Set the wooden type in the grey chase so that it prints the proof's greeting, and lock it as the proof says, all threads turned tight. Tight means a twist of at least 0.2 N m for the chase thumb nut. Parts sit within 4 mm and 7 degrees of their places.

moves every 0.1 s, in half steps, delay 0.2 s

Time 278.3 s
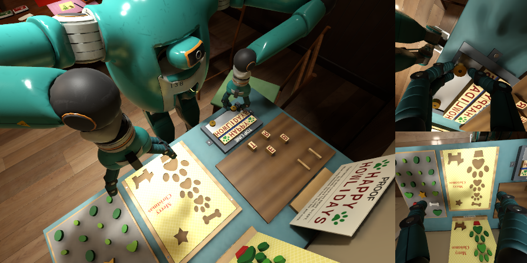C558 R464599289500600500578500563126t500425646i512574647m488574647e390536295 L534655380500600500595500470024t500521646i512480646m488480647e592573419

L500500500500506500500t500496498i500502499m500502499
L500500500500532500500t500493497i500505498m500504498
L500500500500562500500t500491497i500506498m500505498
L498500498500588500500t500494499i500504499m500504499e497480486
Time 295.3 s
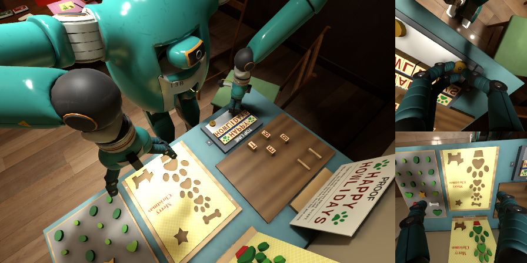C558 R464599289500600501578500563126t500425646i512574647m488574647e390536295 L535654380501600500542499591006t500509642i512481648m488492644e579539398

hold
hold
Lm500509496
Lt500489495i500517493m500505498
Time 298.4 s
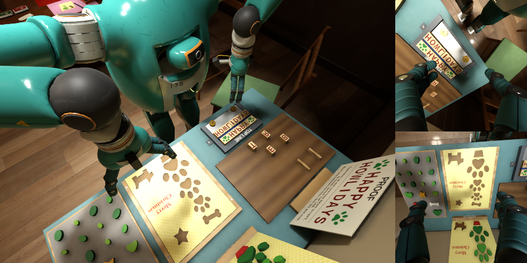C558 R464599289500600500578500563126t500425646i512574647m488574647e390537295 L528622375500600500504500600091t500555645i512447647m488447647e572515411

done
